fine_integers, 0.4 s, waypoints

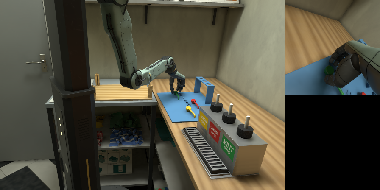R 647 171 47, 5 0 -100, 100 8 5, 43, tips 19 25 149, 30 87 150, 8 87 150, -13 49 80. Base. Camera -309 -800 533, 53 77 -37, 83 -56 3
64738,17077,4665,21055,22880,537,4287,1943,2482,14896,3049,8665,14962,806,8694,14965,-1349,4851,7997,0,0,0

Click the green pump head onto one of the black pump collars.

64640,17075,3337,21049,22869,561,4302,1963,2482,14901,3128,8718,15013,802,8662,14982,-1348,4849,8034,3,0,3
